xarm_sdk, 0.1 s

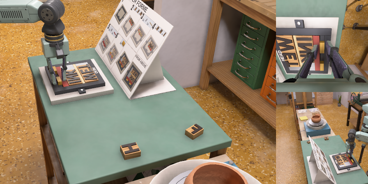R 525 149 60, 1 0 -100, -100 8 -1, 24. Base. Camera 253 -916 713, 41 73 -55, 88 -47 4
arm.set_servo_cartesian([525.1, 148.7, 60.2, -179.6, -0.1, -94.9])
arm.set_gripper_position(171)
base.move(0.0, 0.0, 0.0)

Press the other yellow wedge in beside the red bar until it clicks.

arm.set_servo_cartesian([525.1, 148.7, 67.4, -179.7, -0.1, -94.8])
base.move(-0.2, 0.0, 0.0)
